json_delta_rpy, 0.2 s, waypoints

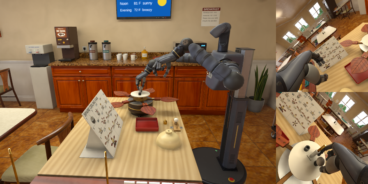R 664 -36 964, 4 2 -100, 94 35 4, 16, tips 0 25 125, 30 67 126, 6 45 69, -10 42 62, -22 41 56. L 520 370 1174, 18 0 -98, -98 0 -18, 35, tips 14 -22 125, 24 -72 125, 6 -72 125, -10 -40 66, -21 -39 59. Base. Camera 574 1484 1437, 7 -95 -32, -100 -7 -1

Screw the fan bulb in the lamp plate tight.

{"right": {"position": {"x": 0.0, "y": 0.0, "z": -0.1}, "grip": 0.04, "thumb": {"thumb_x": -1.1, "thumb_y": 9.6, "thumb_z": -0.6}, "index": {"index_x": 0.6, "index_y": -8.4, "index_z": -1.0}, "middle": {"middle_x": 0.0, "middle_y": 0.0, "middle_z": -0.8}, "little": {"little_x": 0.5, "little_y": 0.1, "little_z": -0.4}}, "left": {"position": {"x": 0.0, "y": 0.3, "z": -0.1}, "thumb": {"thumb_x": 0.2, "thumb_y": 0.0, "thumb_z": 0.0}, "index": {"index_x": 0.0, "index_y": 0.1, "index_z": 0.0}, "middle": {"middle_x": 0.0, "middle_y": -0.1, "middle_z": 0.0}, "ring": {"ring_x": 0.0, "ring_y": -0.6, "ring_z": 0.0}, "little": {"little_x": 0.3, "little_y": 0.1, "little_z": 0.1}}}
